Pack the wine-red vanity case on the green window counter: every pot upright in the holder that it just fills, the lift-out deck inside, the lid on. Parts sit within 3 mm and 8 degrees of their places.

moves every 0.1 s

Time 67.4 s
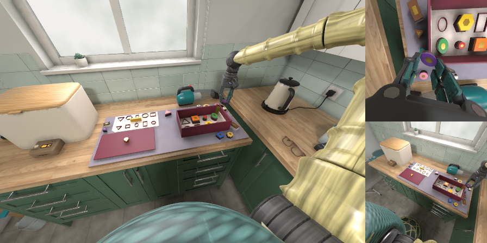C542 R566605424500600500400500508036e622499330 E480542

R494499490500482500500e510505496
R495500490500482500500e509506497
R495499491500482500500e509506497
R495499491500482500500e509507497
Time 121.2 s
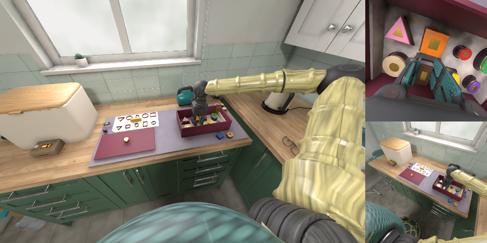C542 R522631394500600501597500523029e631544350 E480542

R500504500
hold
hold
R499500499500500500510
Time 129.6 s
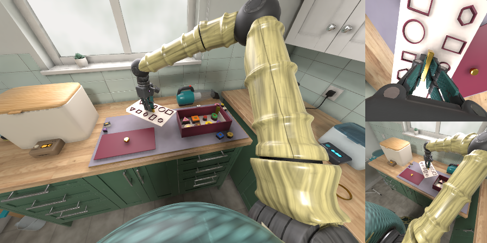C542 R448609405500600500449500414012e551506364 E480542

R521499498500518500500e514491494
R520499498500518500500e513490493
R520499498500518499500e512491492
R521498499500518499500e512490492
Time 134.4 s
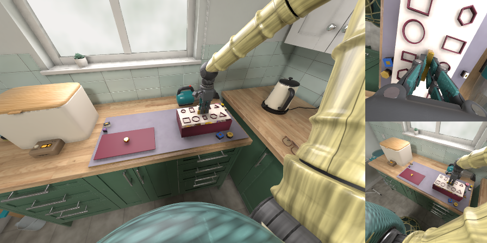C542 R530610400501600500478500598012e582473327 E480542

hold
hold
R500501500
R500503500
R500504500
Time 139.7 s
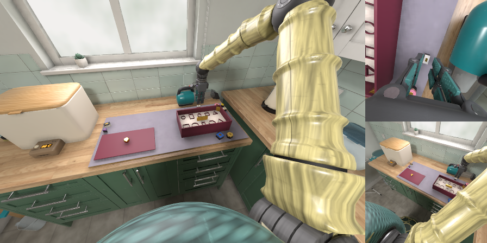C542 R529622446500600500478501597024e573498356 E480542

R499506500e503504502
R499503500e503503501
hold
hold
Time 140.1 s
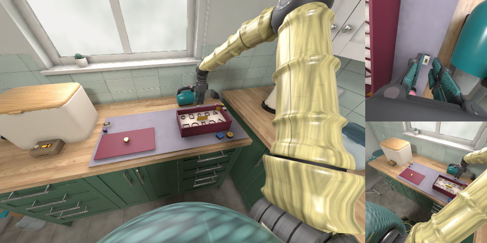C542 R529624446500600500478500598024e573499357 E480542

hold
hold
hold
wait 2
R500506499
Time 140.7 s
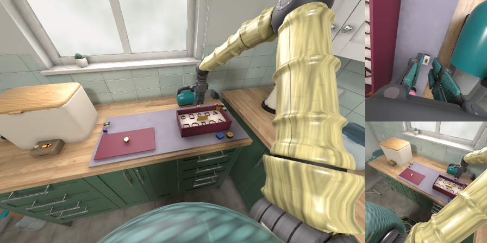C542 R529624446500600500478500597024e573499357 E480542

R500514500
R500518500
R500517500
R500513499
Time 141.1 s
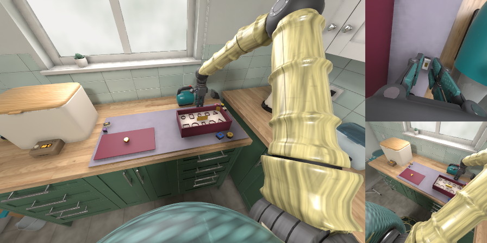C542 R529630446500600500478500597024e572502359 E480542

R500509499
R499506499
R499504500
hold
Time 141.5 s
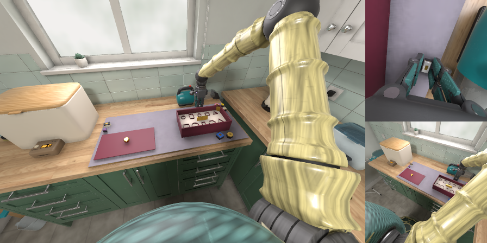C542 R529634446500600500478500597024e571504360 E480542

hold
R500499499501499500485
hold
R499500500500500500500
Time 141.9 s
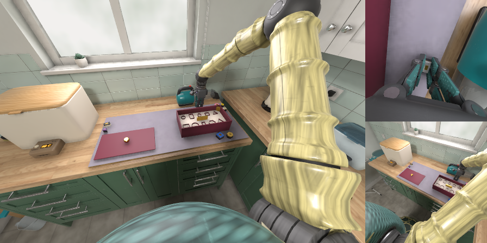C542 R529634446500600501477500597014e571503360 E480542

R499500500
hold
hold
R500492500e505498498
R500483500
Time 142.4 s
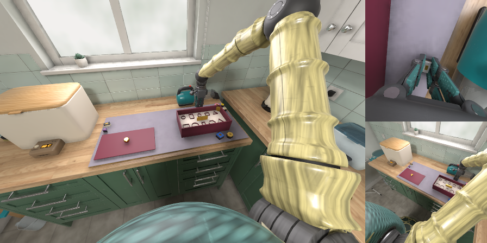C542 R529633446500600500477500597014e572503360 E480542

R500473499500497500500
R499468497500494500500
R499466494500489500500e513488487
R500470490499484500500
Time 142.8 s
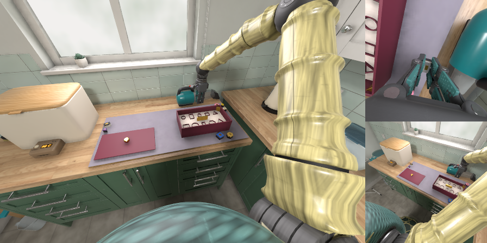C542 R529622446500600501471499596014e576498355 E480542

R501476485499481500500
R500482480500481500500
R500488476500481500500
R500491475500481500500e521494488
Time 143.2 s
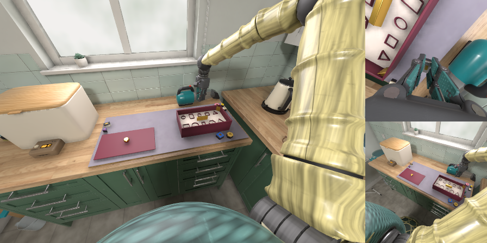C542 R529612437500600501443499582014e583493348 E480542

R500495475499481500500e521497489
R501498475499481500500e519498490
R500500476499481500500e518498490
R500499475500481500500e518499491
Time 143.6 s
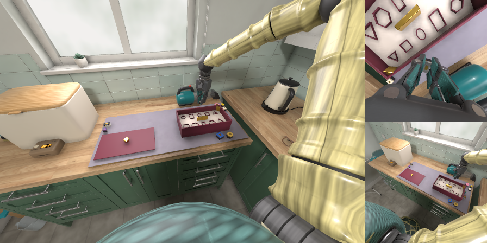C542 R530611427500600500421500562014e592491344 E480542

R500499475500481499500e517499490
R500500475500481500500
R500500476499481500500
R500499475499481500500
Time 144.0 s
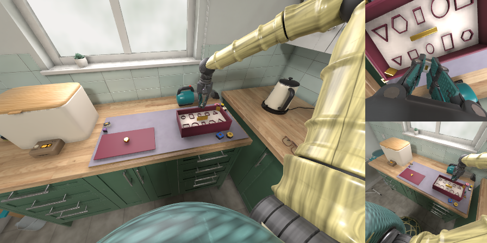C542 R530611416500600501407500537014e599491339 E480542

R500499474500481500500e518502491
R501499474500481500500e519503491
R501500474499481500500e518503491
R500500473499482500500e517503490
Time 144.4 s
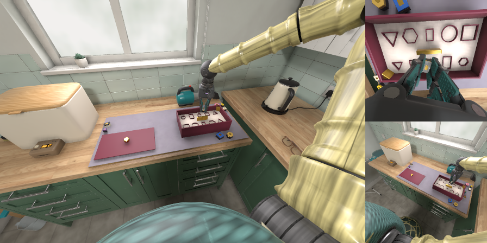C542 R531611405500600501400500508014e607492335 E480542

R500500472500482500500e517503490
R500499472500482500500e517503490
R500499476499486500500e513503492
R500499482499490499500e510502493
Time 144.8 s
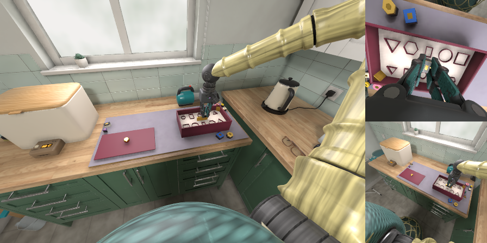C542 R531610393500600501401500483014e614493331 E480542

R500500487500494499500e506501496
R500500492e504500497
R500500496e502499498
R499499499499500500500e501500500
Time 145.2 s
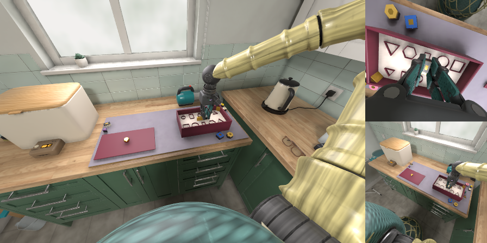C542 R531610389501600501402501478014e616493329 E480542

R499499500
R500500500500500500500
hold
hold
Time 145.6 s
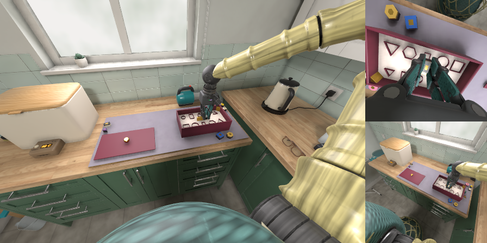C542 R531611389501600500403501478014e617493329 E480542

hold
hold
hold
R498508500
R498517501
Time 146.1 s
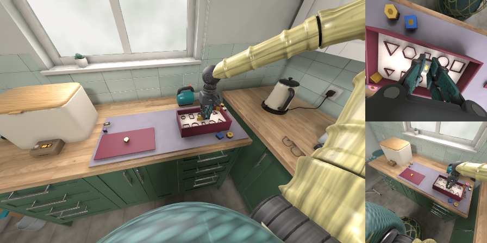C542 R531611390500600500403500478014e616493330 E480542

R498523501
R499523500500501500500
R500517499e496505509
R500511499e499505506
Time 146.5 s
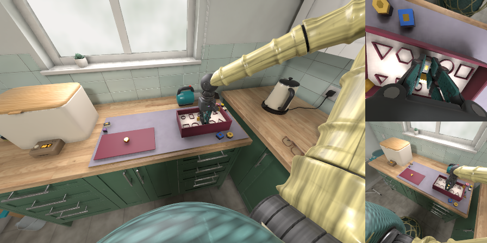C542 R531621390501600500402501478014e613495334 E480542

R500507499
R500505500
hold
hold
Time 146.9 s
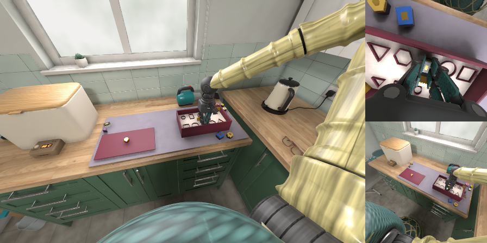C542 R531623390501600500402501479014e612496336 E480542

hold
R500500499500500500510
R499500499500500500508
R499500500
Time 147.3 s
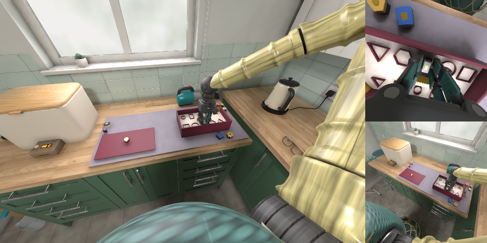C542 R531624390501600500402501479023e612496336 E480542

hold
hold
hold
R500493499
R500485500
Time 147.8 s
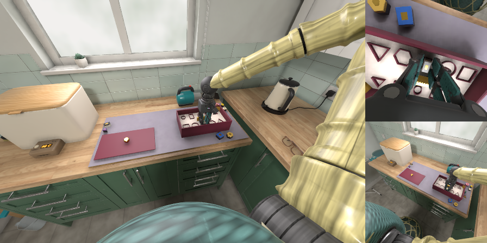C542 R531623390501600500402501479023e612495335 E480542

R500476500e507495489
R501472501e509495487
R507475508500499500500e510498489
R515481516500499500508e512503492
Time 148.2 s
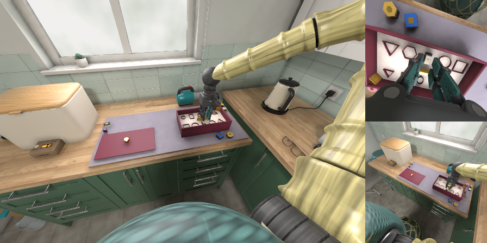C542 R532612392500600501402501478023e616493330 E480542

R524489524e515510496
R531495532500499500500e516514500
R535499536500498500500e515516502
R536500537500498499500e513516503
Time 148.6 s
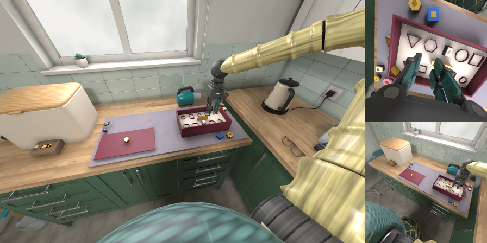C542 R543609402500600500403500477031e623499329 E480542

R536500537e511516504
R536500537501498499500e509515505
R536500537e508515506
R536500537501499500500e506514507
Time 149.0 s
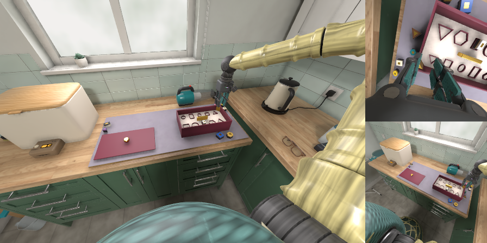C542 R561608421500600500403500474031e628506331 E480542

R535501536500499500500e504514509
R532503533500498499500e501513510
R526509527501499499500
R517515519
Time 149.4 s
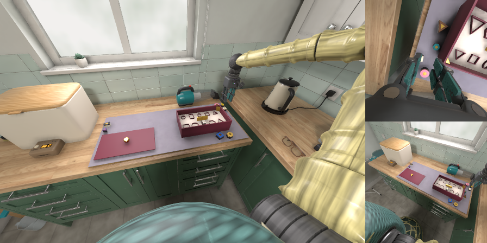C542 R575610435500600499404500472031e629513335 E480542

R509521510
R503524503501499500500
R499522500e501509505
R499516499e501507504
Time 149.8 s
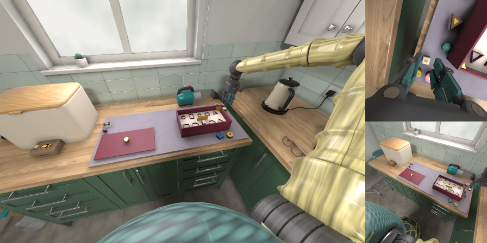C542 R577620438500600500404500471031e629517339 E480542

R499510499e500504503
R499505499e500502502
R499502499e500501501
Re500501501
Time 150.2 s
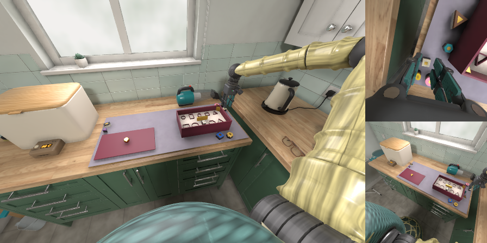C542 R577624438500600500404500471031e629518340 E480542

hold
hold
hold
hold
R499499500
hold
hold
R499499499
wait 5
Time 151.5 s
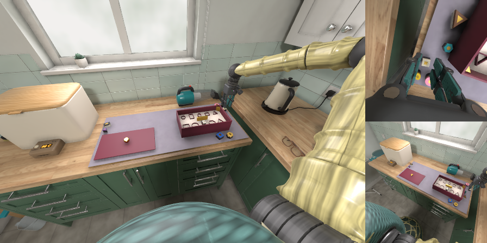C542 R577623438500600500404500471031e629518340 E480542

R498506502500498500500
R497512504500495499500
R497516504500495499500
R498515502500496500500
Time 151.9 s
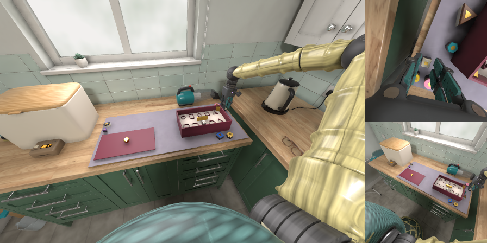C542 R576629439500600500406500466031e627519342 E480542

R500513499
R500509499
R499506499
R499503500e502504500
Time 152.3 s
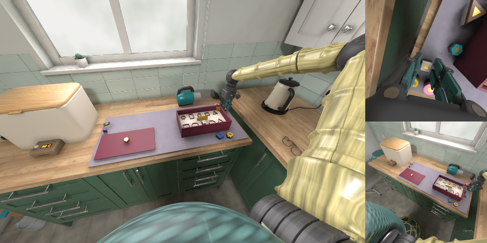C542 R576633439500600500406500465031e626521344 E480542

R500501499
R500500499
hold
R499499500500500500483
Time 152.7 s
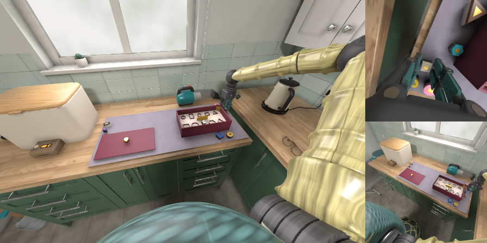C542 R576633439500600500406500465031e627522344 E480542

hold
hold
hold
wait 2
R499493499500500500490
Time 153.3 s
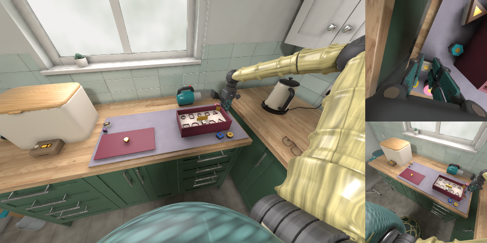C542 R576633439500600500406500465021e627522344 E480542

R499485499
R499474500
R499466499e503489491
R499459499e503488489
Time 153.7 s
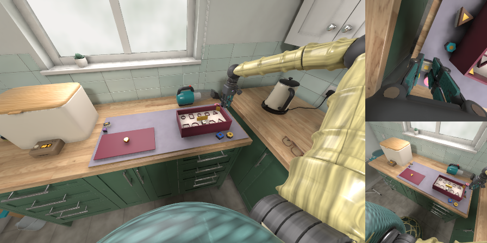C542 R576623439500600500406500465021e628518341 E480542

R499458499e501486489
R494464496500501500500e499486491
R486473492500502500500e497487493
R476484484500503499500e494487495
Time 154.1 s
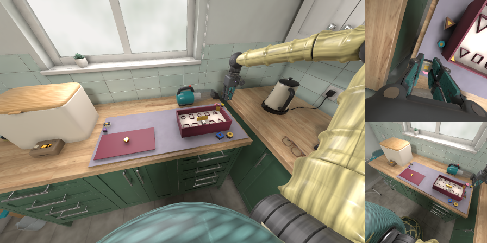C542 R574608438500600501406500466021e628512336 E480542

R466491477500503499500e492485496
R460495473500504500500e490484497
R457498471499504501500e487484499
R457500470499504501500e486484499
